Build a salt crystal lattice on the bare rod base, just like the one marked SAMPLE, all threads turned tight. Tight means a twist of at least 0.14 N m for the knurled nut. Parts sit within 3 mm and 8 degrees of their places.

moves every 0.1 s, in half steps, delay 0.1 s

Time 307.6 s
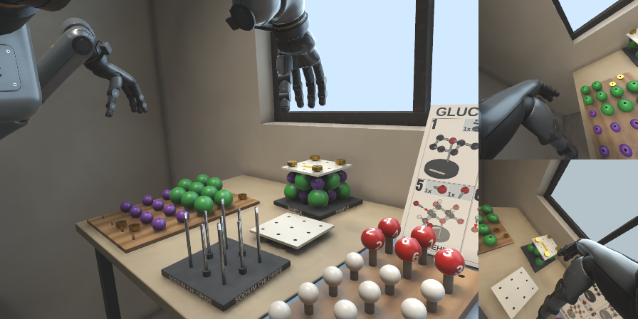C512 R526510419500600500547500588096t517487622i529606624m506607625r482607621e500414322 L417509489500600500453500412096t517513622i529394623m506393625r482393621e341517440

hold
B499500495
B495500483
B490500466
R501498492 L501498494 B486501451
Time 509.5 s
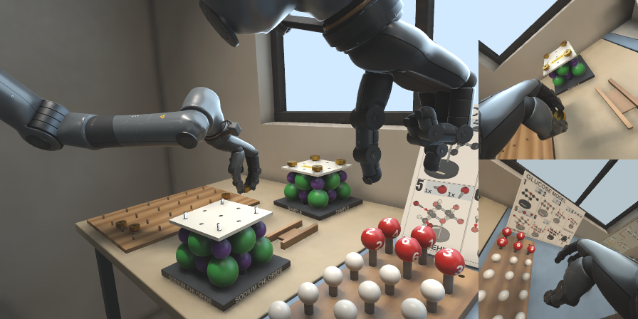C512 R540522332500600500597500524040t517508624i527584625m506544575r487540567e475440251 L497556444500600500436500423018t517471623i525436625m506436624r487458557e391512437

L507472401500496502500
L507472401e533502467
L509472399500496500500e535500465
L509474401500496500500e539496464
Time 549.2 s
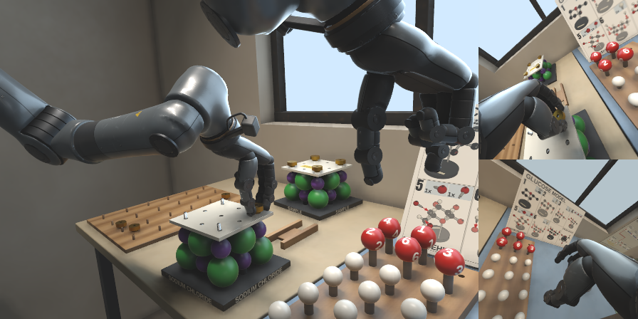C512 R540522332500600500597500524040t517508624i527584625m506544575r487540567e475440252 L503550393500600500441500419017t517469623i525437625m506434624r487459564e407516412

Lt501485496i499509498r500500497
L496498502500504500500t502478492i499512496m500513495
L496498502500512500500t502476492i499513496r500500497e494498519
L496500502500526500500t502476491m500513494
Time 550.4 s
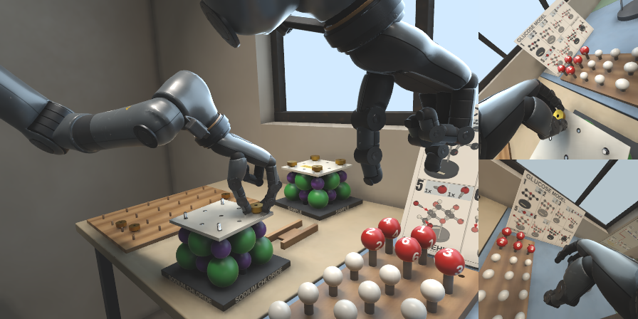C512 R540522332500600500597500524040t517508624i527584625m506544575r487540567e475440251 L502550393501600501403501476016t517469623i525437625m506435624r486458556e399514429

L498498504500552500500
L498498504498552500500
L498498504498552500500
L498498504500552500500
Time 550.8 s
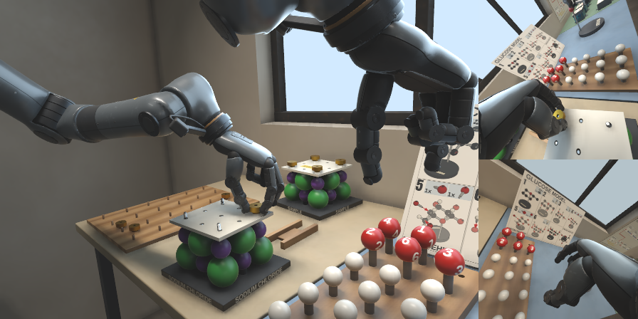C512 R540522332500600500597500524040t517508624i527584625m506544575r487540567e475440251 L502550393500600500401500514016t517469623i525437625m506435624r486458556e397509436

L498498504500552500500
L500498504500552500500
L500498504500552500500
L500498504500552500500
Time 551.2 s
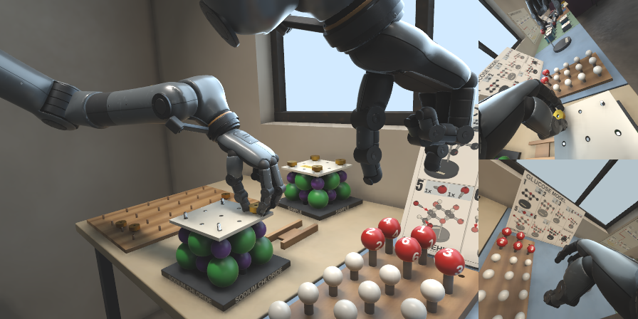C512 R540522332500600500597500524040t517508624i527584625m506544575r487540567e475440252 L502550393500600500413500550016t517469623i525437625m506435624r486458556e399503441

L500498504500552500500
L500498504500552500500t500477491i499513495
L500498504500552500500
L500498504500546500500
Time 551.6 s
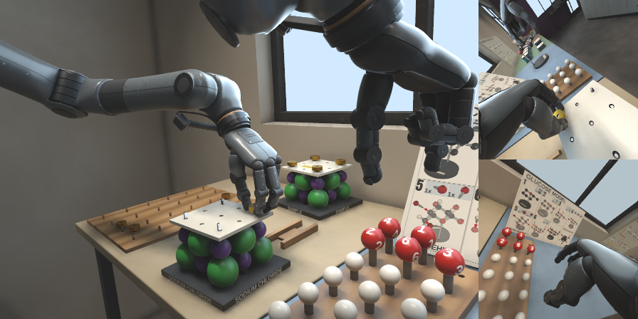C512 R540522332500600500597500524040t517508624i527584625m506544575r487540567e475440252 L502550393500600500438500579016t519468623i525436625m506436624r486458556e404496442

L500498502500534500500t498478492
L500498502500524500500
L498500500500494500500
Lt496478492m500512495
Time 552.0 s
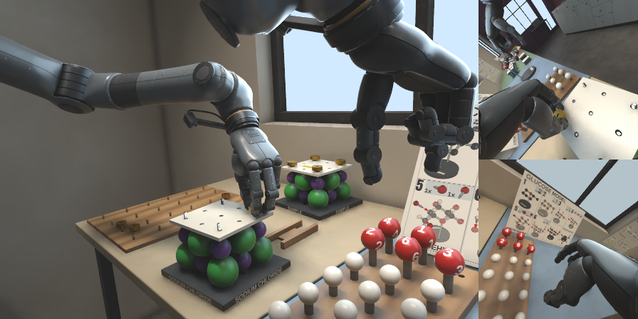C512 R540522332500600500597500524040t517508624i527584625m506544575r487540567e475440252 L502550394500600500455500590016t520468623i525436625m506436624r486458556e408494439

hold
L500500502
hold
L500500502500500500500t498486496i499508498m500508497
L500500502500496500500t500498500i500501500m500501500
